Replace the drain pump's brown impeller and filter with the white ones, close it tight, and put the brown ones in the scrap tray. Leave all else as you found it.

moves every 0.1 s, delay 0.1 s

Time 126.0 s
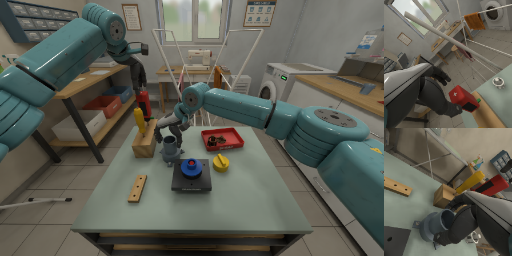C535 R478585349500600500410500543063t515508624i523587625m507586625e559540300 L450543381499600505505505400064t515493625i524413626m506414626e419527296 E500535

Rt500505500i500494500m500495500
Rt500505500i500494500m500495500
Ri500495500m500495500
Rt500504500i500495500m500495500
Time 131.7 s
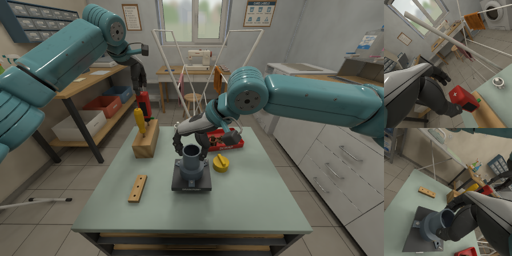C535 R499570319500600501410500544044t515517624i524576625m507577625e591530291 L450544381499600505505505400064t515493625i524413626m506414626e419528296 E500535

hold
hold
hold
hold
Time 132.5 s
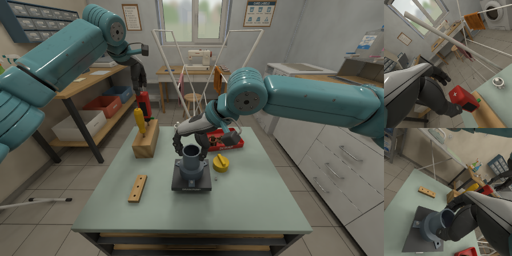C535 R499571319500600501410500544044t515517624i524576625m507577625e590530291 L450544381499600505505505400064t515493625i524413626m506414626e419528296 E500535

hold
R500499500
R500498500500501500500
R500497500500502500500
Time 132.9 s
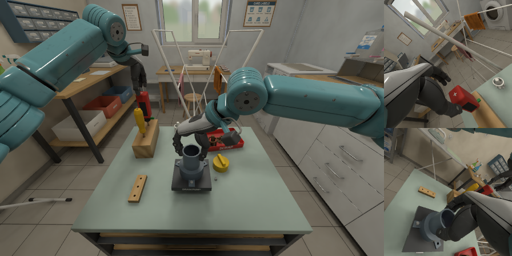C535 R499570319500600500410500544044t515517624i524576625m507577625e590530291 L450544381499600505505505400064t515493625i524413626m506414626e419528296 E500535

R500496500
hold
hold
R500501500
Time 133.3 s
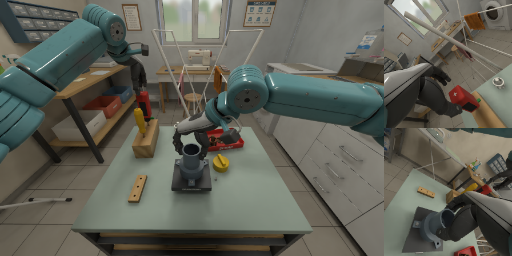C535 R499570319500600500411500546044t515517624i524576625m507577625e590529291 L450544381499600505505505400064t515493625i524413626m506414626e419528296 E500535

R500502500
R500503500t503522495
R500503500
hold
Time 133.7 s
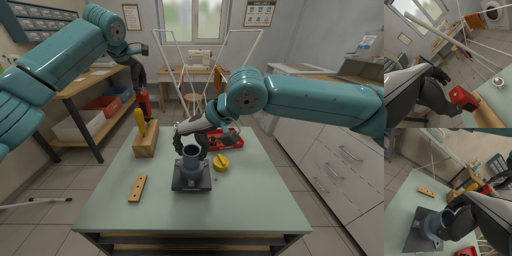C535 R499571319500600500411500546044t516517624i524576625m507577625e590529291 L450544381499600505505505400064t515493625i524413626m506414626e419528296 E500535

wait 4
R501499500
R501498500
R500496500
R500496500
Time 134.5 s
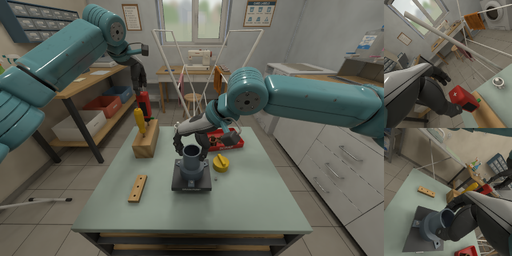C535 R499570319500600500411500546044t516517624i524576625m507577625e591530291 L450544381499600505505505400064t515493625i524413626m506414626e419528296 E500535

hold
hold
R500500500
R500502500
R500503500
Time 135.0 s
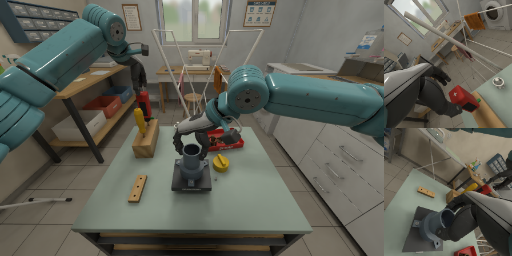C535 R499570319500600501411500546044t517517624i524576625m507577625e591529291 L450544381499600505505505400064t515493625i524413626m506414626e419528296 E500535

R500503500t500522495
hold
hold
hold
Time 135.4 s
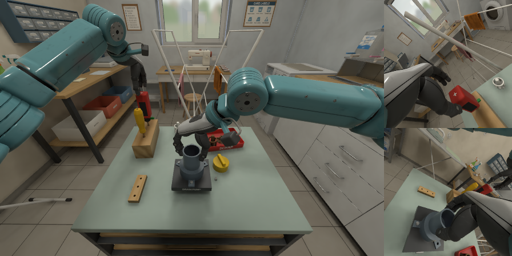C535 R499571319500600501411500546044t516517624i524576625m507577625e591530291 L450544381499600505505505400064t515493625i524413626m506414626e419528296 E500535

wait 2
Rt501511498i499495499m500494499
Rt501500500i500499500m500499500
Rt500499500i500501500m500501500
Rt500499500i500502500m500502500
R500501500t500499500i500503500m500503500
Rt500498500i500503500m500503500
Rt500492500i500508500m500508500
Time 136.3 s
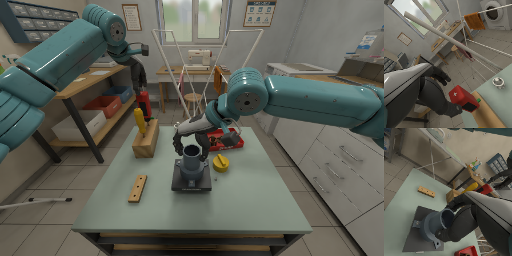C535 R499571319500600501411500546050t516514624i524579625m507580625e591530291 L450544381499600505505505400064t515493625i524413626m506414626e419528296 E500535

Ri500508500
Rt499494500
hold
hold
hold
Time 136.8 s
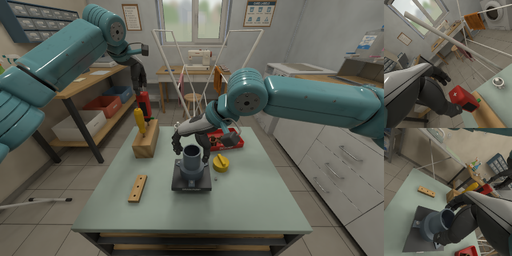C535 R499571319500600501411500546066t515506624i524587625m507587625e591530291 L450544381499600505505505400064t515493625i524413626m506414626e419528296 E500535

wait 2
R500487500
R501473500
R505467499500504499500
R510471498500510499500t500504500i500497500m500497500e505479492
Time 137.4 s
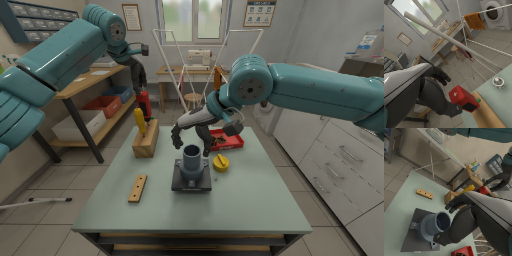C535 R499564319500600500411500546066t515506624i524587625m507587625e590527291 L450544381499600505505505400064t515493625i524413626m506414626e419528296 E500535

R513483499500519500500t500509500i500491500m500492500e508479490
R514496498500527501500t500513500i500488500m500488500
R517504498500531500500t500505500i499498500m499498500
R519505498500532500500t500499500i500499500m500499500
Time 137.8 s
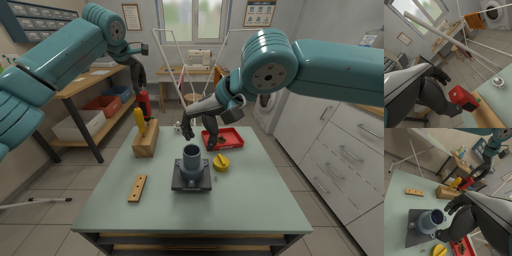C535 R505557318500600500430500571047t515516624i524577625m507578626e593519287 L450543381499600505505505400064t515493625i524413626m506414626e419527296 E500535

R519506498500532500500t500503500i500497500m500497500
R518508498500532501500t500505499m500495499
R516509498500532500500t501514498i499493499m500492498
R515511498500531500500t500502500i500499500m500499500e490490501
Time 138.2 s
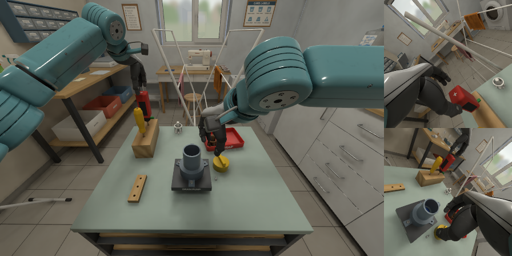C535 R513561317500600500470500595041t515519624i524575625m507575625e594515285 L450543381499600505505505400064t515493625i524413626m506414626e419527296 E500535

R514515498500527500500t500505500i500496500m500497500e492494502
R514523498500522500500t499495501i500501500m500502501e495502504
R510534499500513500500i500501500e498512507
R506542499e499520509
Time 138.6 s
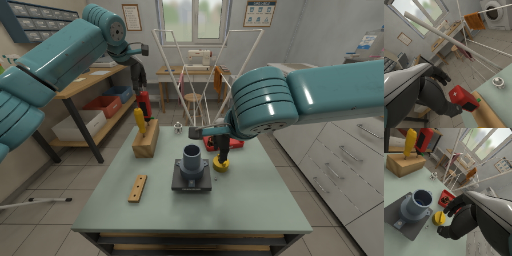C535 R519569317500600500506500600036t515522624i524572625m507573625e591514286 L450544381499600505505505400064t515493625i524413626m506414626e419528296 E500535

R502544499e499522509
R501541499e498520508
R500533500
R500525500
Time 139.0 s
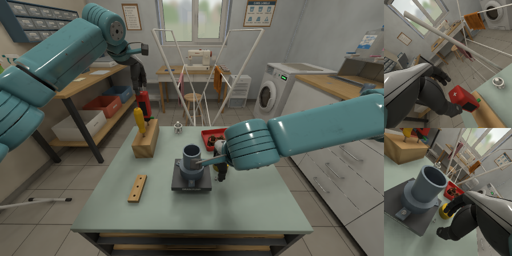C535 R520587316500600500508500600039t515519624i524574625m507574625e590522289 L450544381499600505505505400064t515493625i524413626m506414626e419528296 E500535

R500523500
R500521501
R500513500
hold
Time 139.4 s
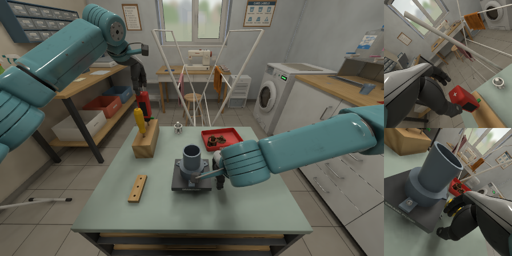C535 R520596317500600500508500600040t515519624i524574625m507574625e589529292 L450544381499600505505505400064t515493625i524413626m506414626e419528296 E500535

hold
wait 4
R500503501
R500506501
R500508501
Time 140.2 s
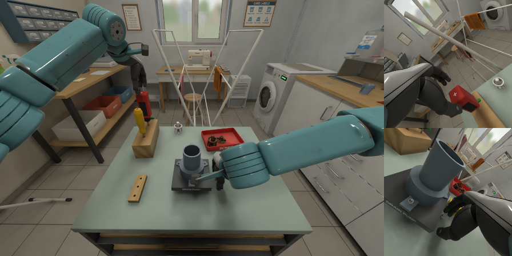C535 R520597317500600500508500600040t515519624i524574625m507574625e589530292 L450544381499600505505505400064t515493625i524413626m506414626e419528296 E500535

R500507501
R500507500
R500507500
R500505498
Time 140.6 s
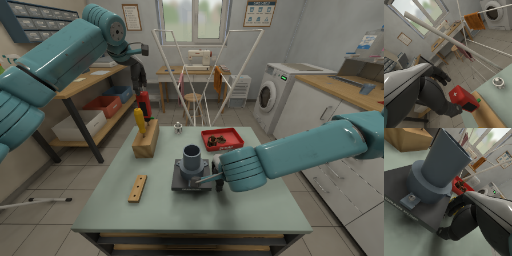C535 R520600317500600500508500600040t515519624i524574625m507574625e589532292 L450544381499600505505505400064t515493625i524413626m506414626e419528296 E500535

R499502497
R499500496
R499499495
R500500495
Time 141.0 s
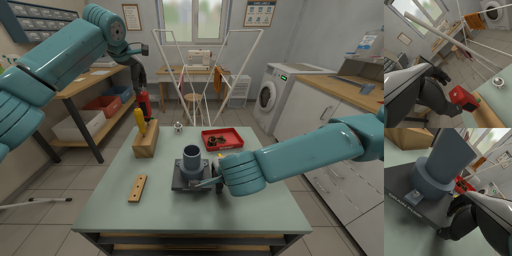C535 R520601316500600500508500600040t515519624i524574625m507574625e589533293 L450544381499600505505505400064t515493625i524413626m506414626e419528296 E500535

R501500495499498500500e501496499
R503500495499496500500
R505499495500496500500
R506500496500495500500
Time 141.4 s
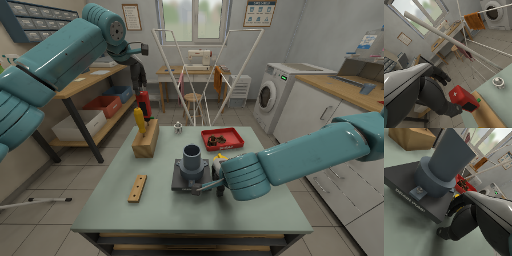C535 R520601313500600500505500600040t515519624i524574625m507574625e590531292 L450543381499600505505505400064t515493625i524413626m506414626e419527296 E500535

R505500496500495500500
R506500497500495500500
R507500497500494500500
R507500497500493500500
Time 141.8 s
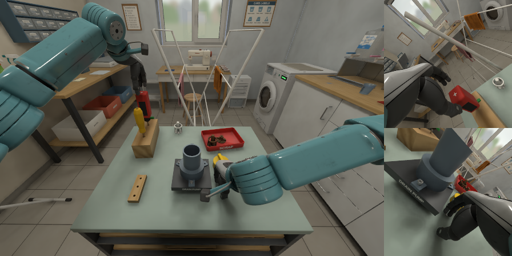C535 R523601312500600500498500600040t515519624i524574625m507574625e594531290 L450543381499600505505505400064t515493625i524413626m506414626e419527296 E500535

R507500497500493500500
R507500497500493500500
R508500498500494500500
R508500498500494500500
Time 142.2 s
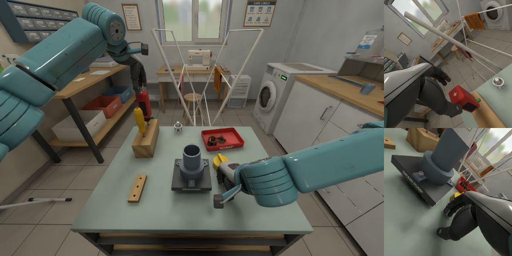C535 R526601310500600500487500599040t515519624i524574625m507574625e600531287 L450543381499600505505505400064t515493625i524413626m506414626e419527296 E500535

R507500497500493500500
R507500496500495500500
R506500496
R504500495
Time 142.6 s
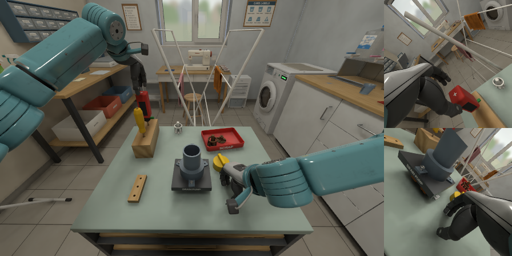C535 R529601309500600500479500598040t515519624i524574625m507574625e605532283 L450543381499600505505505400064t515493625i524413626m506414626e419527296 E500535

R502500494500501500500e500497499
R501496497
R500490501500501500500
R499484502
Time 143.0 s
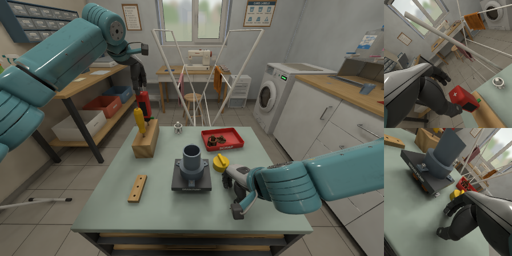C535 R530600307500600500479500598040t515519624i524574625m507574625e606531282 L450543381499600505505505400064t515493625i524413626m506414626e419527296 E500535

R499481501
R500486500
hold
hold
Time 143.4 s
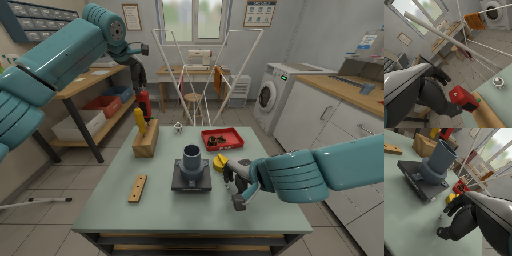C535 R530594308500600500480500598040t515519624i524574625m507574625e607527281 L450544381499600505505505400064t515493625i524413626m506414626e419528296 E500535

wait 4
R500499500
hold
hold
hold
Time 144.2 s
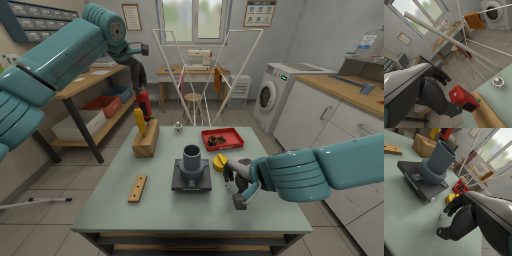C535 R530593308500600500480500598040t515519624i524574625m507574625e607527280 L450544381499600505505505400064t515493625i524413626m506414626e419527296 E500535

Rt500499500i500502500m500499500
Rt500493501i498510502m499492497
Rt500483502i496519502m498478480
Rt501474500i494525499m499471460
Rt501479498i495521496m501480456
Rt500485497i495512497m501493472
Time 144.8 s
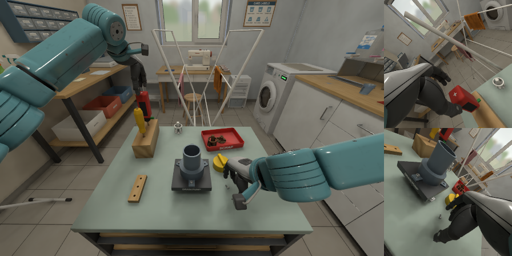C535 R530593308500600500480500598054t515503626i520593627m505551604e607527280 L450544381499600505505505400064t515493625i524413626m506414626e419528296 E500535

Rt500492498
Rm500500496
hold
hold
R500479501500498500500t500505501i500490501
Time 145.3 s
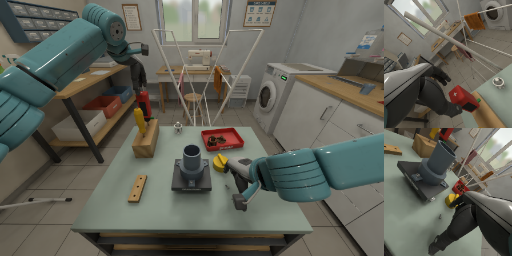C535 R530593308500600500480500598071t515488623i515605624m506544575e607527280 L450544381499600505505505400064t515493625i524413626m506414626e419528296 E500535

R499462502502495499500t500511501i500484500e504476488 Le500499500
R499470501505488497500t500512501i500485496
R499488499508480495500t500511499i500487488
R500497499509476495500t500510494i501488484
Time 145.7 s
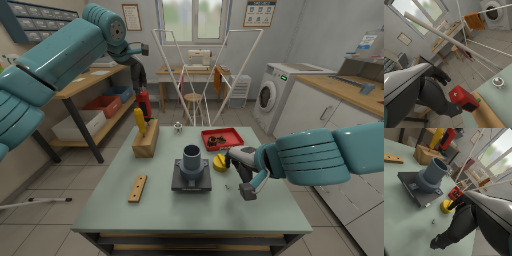C535 R530583309502600504471497596054t515498624i515589624m506544574e609521277 L450543381499600505505506400064t515493625i524413626m506414626e419527296 E500535

R500499500510475495500t500512486i501489488
R499501500510474495500t500511484i501490494
R499502500510474495500t500510488i501491499e512505487
R500503500509475495500t501512494i501495500
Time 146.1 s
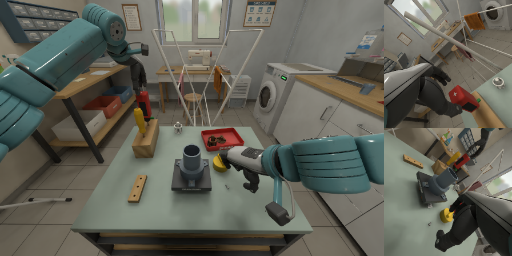C535 R530582309505598520438488578031t516513612i516574608m506544574e614524272 L450544381499600505505505400064t515493625i524413626m506414626e419527296 E500535

R500503500510475495500t502511498i501495500
R501505500510475495500t501510499i500496499
R501506500510475495500t499498499m500500499
R500505500510475495500t499495500i500498500m501500500
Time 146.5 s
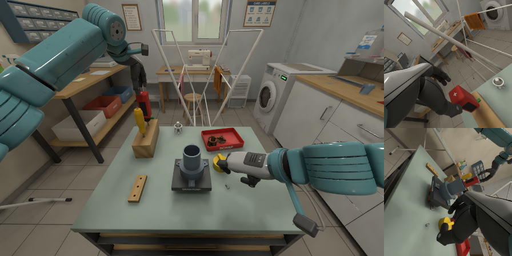C535 R530583309503594535413485547015t517526607i517567608m506544574e619526266 L450544381499600505505505400064t515493625i524413626m506414626e419527296 E500535

R500505500510475495500t501500500e505495491
R501506500510475495500t501503500m500500501e502492493
R502506501510475495500t501504500e502497495
R501506500509475495500t500501500i500498500e502499497
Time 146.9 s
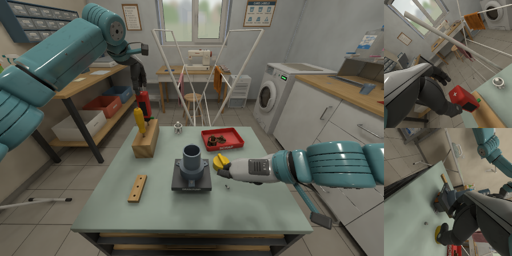C535 R529585310494587548401487510014t517525606i517565608m507544574e621525262 L450543381499600505505505400064t515493625i524413626m506414626e419527296 E500535

R501506500509476495500t500505499i501494498m500500498e501504500
R501508502510476495500t500502500i500499500m500500499e501511501
R501511502509478495500t500502500i500502500m500500501
R500524500506485497500m500500501
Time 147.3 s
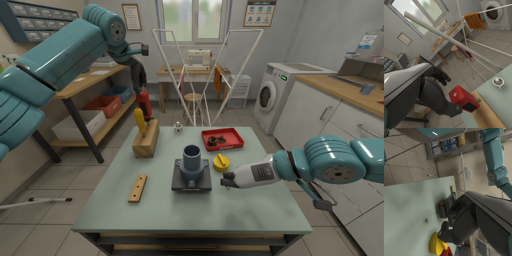C535 R530588311481581555404495474009t517529606i518562607m506544573e622528262 L450544381499600505505506400064t515493625i524413626m506414626e419527296 E500535

R499535501e498522509
R500527501e499517506
R500510500e500507502
R500501499
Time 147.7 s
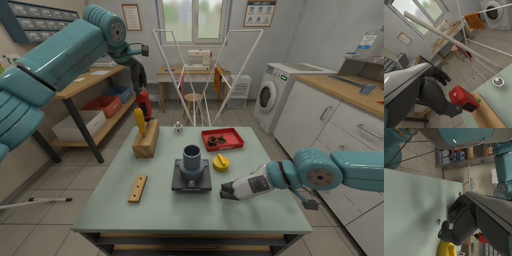C535 R529599311476579556408499461010t517529606i518565608m506544574e622535265 L450544381499600505505505400064t515493625i524413626m506414626e419527296 E500535

hold
hold
hold
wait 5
R499504503
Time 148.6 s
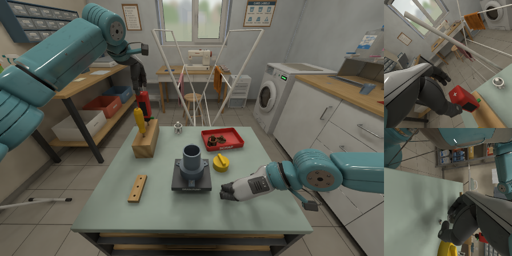C535 R529599311476579557408500461010t517529606i518565608m506544574e622535265 L450543381499600505505505400064t515493625i524413626m506414626e419527296 E500535

R498508506
R497511508
R497510508
R497508506
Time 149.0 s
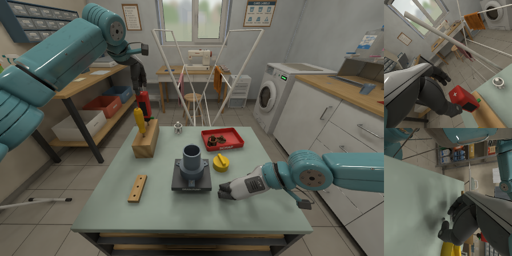C535 R528603313476579557408500461010t517529606i518565608m506544574e620536267 L450543381499600505505505400064t515493625i524413626m506414626e419527296 E500535

R498506504
hold
hold
Rt500503500i500497500
Rt500505500i500495500
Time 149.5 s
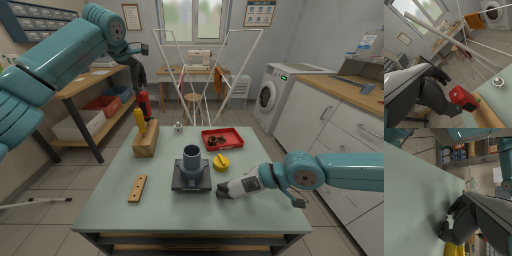C535 R528605315476579557408500461010t517529606i518565608m506544574e619537269 L450543381499600505505505400064t515493625i524413626m506414626e419527296 E500535

hold
Ri500495500
Ri500495500
Rt500501500i500495500
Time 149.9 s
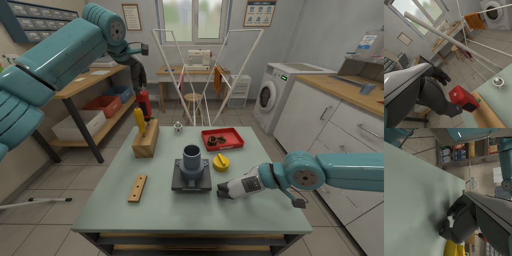C535 R528605315476579557408500461002t517534606i518560608m506543574e619537269 L450543381499600505505505400064t515493625i524413626m506414626e419527296 E500535

Rt500502500i500495500
Rt501503500i501495500
Ri501495500
Rt500500499i500499499
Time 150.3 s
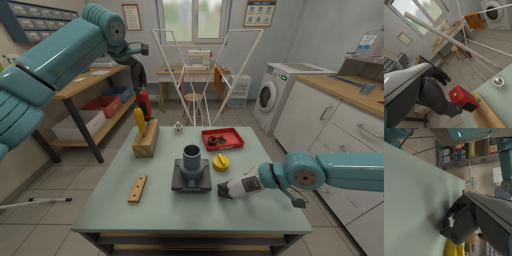C535 R528605315476579557408500461000t517535607i519555608m506543574e619537269 L450543381499600505505505400064t515493625i524413626m506414626e419527296 E500535

Rt500502498i500498498m500500497
hold
Ri501497499m500500497
Rm500500497
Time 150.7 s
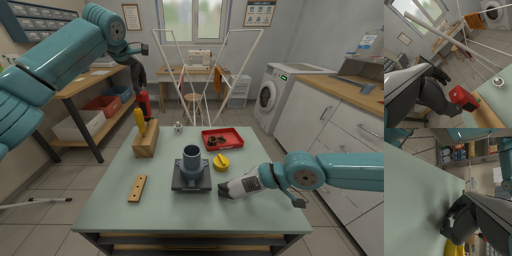C535 R528605315476579557408500461000t517535606i519554608m506544571e619537269 L450543381499600505505505400064t515493625i524413626m506414626e419527296 E500535

Rm500500497
Rt501502500
R500498500
R500495500t501503499m500500499
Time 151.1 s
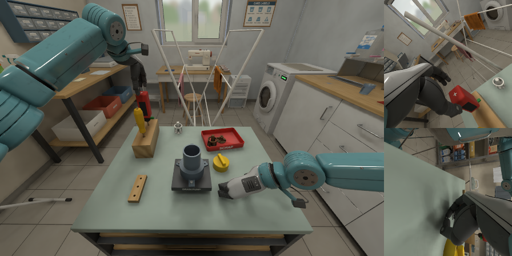C535 R528605315476579557408500461000t517535606i519554608m506544568e619537269 L450543381499600505505505400064t515493625i524413626m506414626e419527296 E500535

R500493501
R500493501t500502499
R500496500
hold
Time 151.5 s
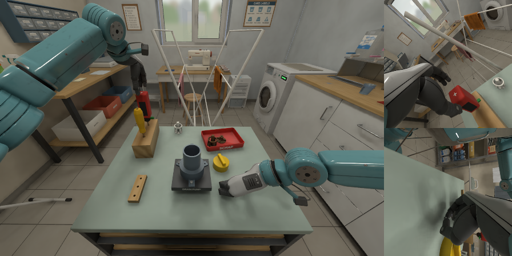C535 R528602315476579557408500461000t518536606i519554608m506544568e619536269 L450543381499600505505505400064t515493625i524413626m506414626e419527296 E500535

R500500500
hold
hold
R500490500
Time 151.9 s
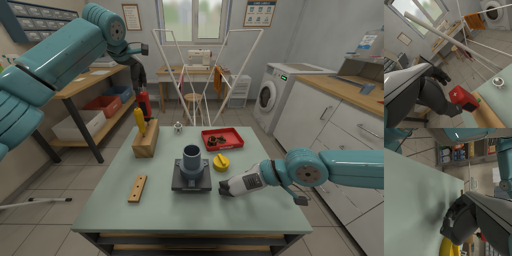C535 R528602315476579557408500461000t518536606i519554608m506544568e620536268 L450543381499600505505505400064t515493625i524413626m506414626e419527296 E500535

R500480500
R497470501e501485496
R494466503499501500500
R492473504493506501500
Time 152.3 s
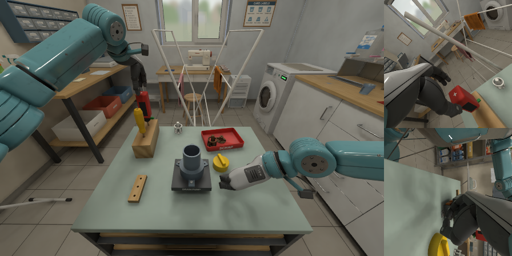C535 R527593315476579557408499462000t518536606i519554608m506544568e620534267 L450544381499600505505505400064t515493625i524413626m506414626e419528296 E500535

R492484506486512504500
R492491507482515505500
R493493506481516506500
R493493505480517506500e492490507
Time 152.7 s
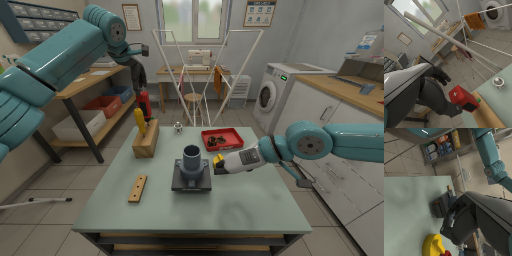C535 R524586317480588543403488479000t518536606i519554608m506544568e617529270 L450544381499600505505505400064t515493625i524413626m506414626e419528296 E500535

R493494506480518506500
R492494506480517506500
R492495506480517506500
R492495507480517506500
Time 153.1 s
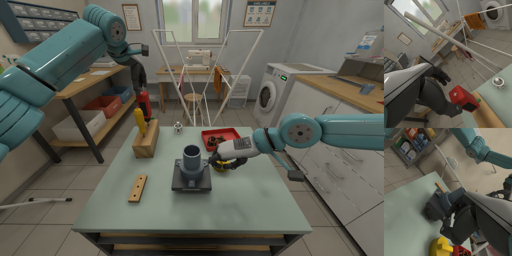C535 R521584319480596520403478510000t518536606i519554608m506544568e614525273 L450544381499600505505505400064t515493625i524413626m506414626e419528296 E500535

R492495507480517506500
R492495507480517505500e489491506
R491495507480517505500
R491495507481518506500
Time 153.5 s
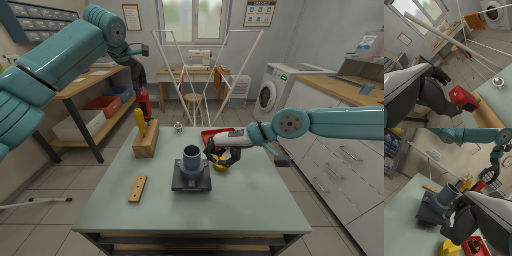C535 R517582321474597496412478541000t518536606i519554608m506544568e610523276 L450544381499600505505505400064t515493625i524413626m506414626e419528296 E500535

R492496507481518506500
R493497507480517506500
R493497507480517506500
R493498505480517506500
